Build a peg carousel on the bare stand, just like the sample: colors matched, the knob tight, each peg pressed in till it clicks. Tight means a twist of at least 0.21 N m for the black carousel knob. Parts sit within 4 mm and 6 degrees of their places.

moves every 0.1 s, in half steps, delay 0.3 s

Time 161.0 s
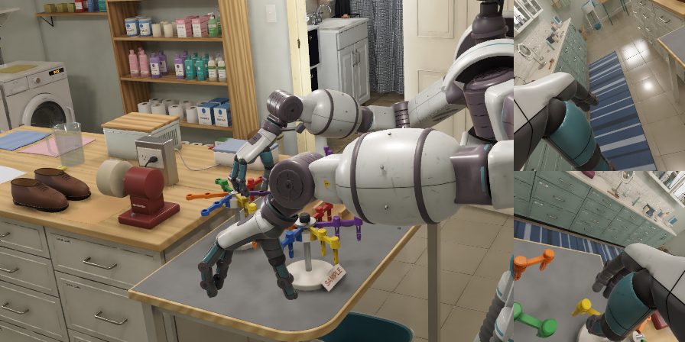C521 R478685705495600505408497461040t522528653i534588655m509588654e602665761 L476657514500600500594500465119t521514652i530370654m506370654e599588450

R574518625499494497500e604454543
R574524622e600456535
R571528622497496498500
R571536622498496496500
R571538622499494497500
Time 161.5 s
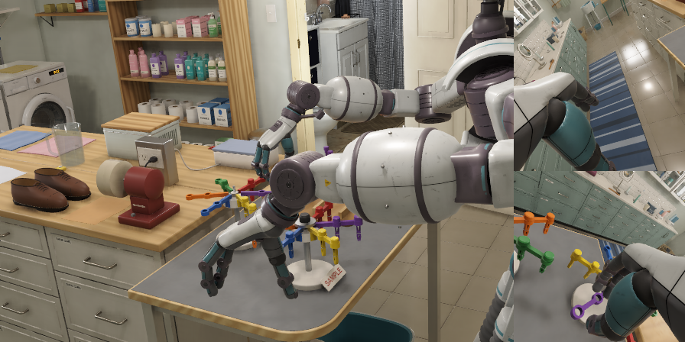C521 R496687735496600503410498457040t522528653i534588655m509588654e627655774 L476657514499600500594500465119t521514652i530370654m506370654e599588450

R571540622
R572542621498496499500
R572542621498496499500
R572542621499496497500
R572542621499496497500
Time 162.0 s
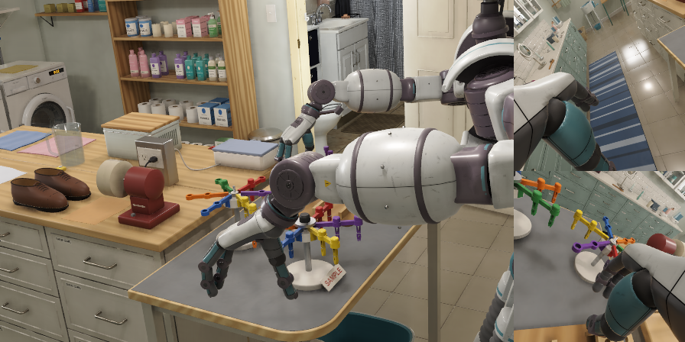C521 R514696766498600502412499453040t522528653i534588655m509588654e649645779 L476657514500600500594500465119t521514652i530370654m506370654e599588450

R569542618499496497500e522484503
R566546612499496497500
R558548599499496497500
R543546571
R527536545501498498500
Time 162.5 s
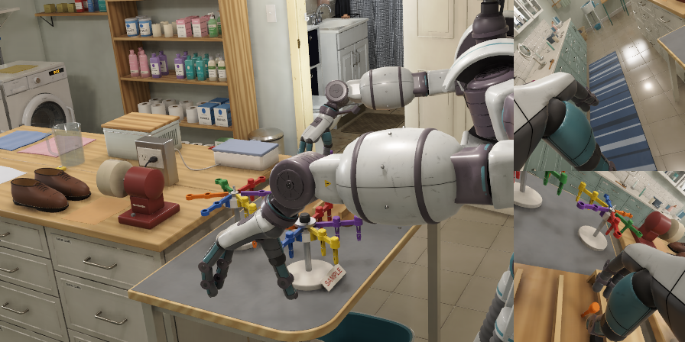C521 R533706797498600500414499450040t522528653i534588655m509588654e660639780 L476657514500600500594500465119t521514652i530370654m506370654e599588450

R511518520
R504506505
hold
hold
R497512501t500503500i500498500m500499500
